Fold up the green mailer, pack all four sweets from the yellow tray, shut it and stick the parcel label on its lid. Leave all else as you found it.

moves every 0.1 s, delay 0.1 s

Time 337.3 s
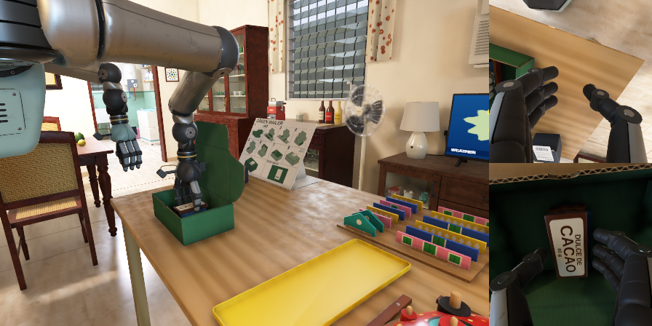C515 R460584461499600500443499582060t500460645i523538646m500538647r477538646e492478402 L400561490508600494426510566034t500526645i523475647m500475647r477475647e325466495

R504456492501498501500
R509457482502494503500
R517465468504489505500e535477462
R524472458506485507500e543480446
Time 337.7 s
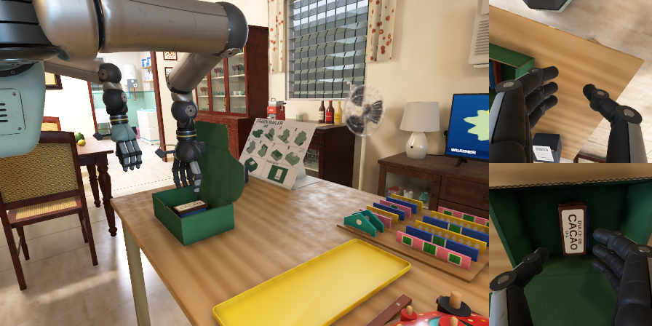C515 R463567455497600503437496578060t500460645i523538646m500538647r477538646e503467391 L400561490508599494426510566034t500526645i523475647m500475647r477475647e325466495

R528475452507483508500
R530477451507481509500
R531479454506481510500
R536479458505480510500
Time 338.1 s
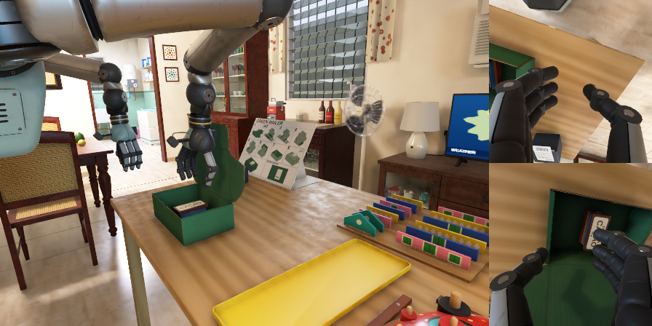C515 R475556435483598511421480557060t500460645i523538646m500538647r477538646e520463360 L400561490508600494426510566034t500526645i523475647m500475647r477475647e325466495

R542479467505480511500
R547480474504479511500e506495460
R549482480503480511500e501491480
R546483484502481510500e499490496
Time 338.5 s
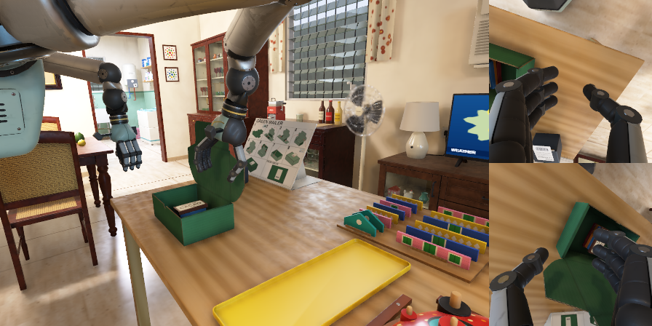C515 R493547422465593511412463529060t500460645i523538646m500538647r477538646e523461341 L400561490508600494426510566034t500526645i523475647m500475647r477475647e325466495

R540485486502483509500e497489507
R527489490502488506500
R512495495
hold
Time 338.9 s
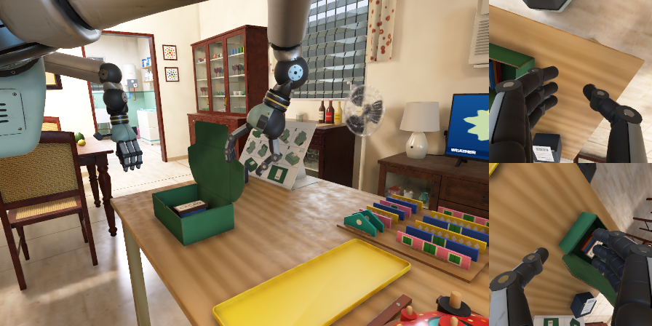C515 R508542417453588506413452509060t500460645i523538646m500538647r477538646e522458342 L400561490508600494426510566034t500526645i523475647m500475647r477475647e325466495

hold
R499499500
B499504497
B496514487
